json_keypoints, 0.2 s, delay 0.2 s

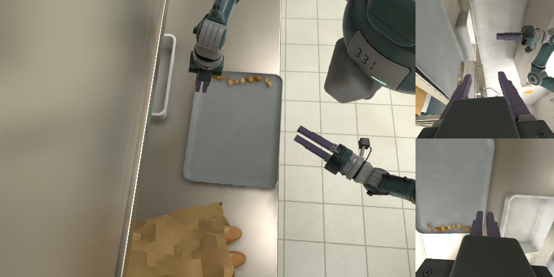R 318 -322 1122, 12 -12 -98, 70 -70 17, 7. L 189 -60 1050, 23 -97 0, 0 0 100, 50. Camera 620 149 2055, -21 -34 -92, -76 64 -6
{"right": {"points": [303.0, -307.8, 1240.4, 308.5, -312.9, 1119.9, 327.3, -331.8, 1124.6]}, "left": {"points": [161.0, 56.5, 1049.6, 188.6, -60.2, 1084.6, 188.7, -60.2, 1014.6]}}

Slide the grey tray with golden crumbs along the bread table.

{"right": {"points": [303.1, -307.6, 1201.9, 308.2, -312.2, 1081.2, 328.0, -332.1, 1086.2]}, "left": {"points": [161.3, 56.6, 1011.3, 188.9, -60.2, 1046.2, 189.0, -60.1, 976.2]}}
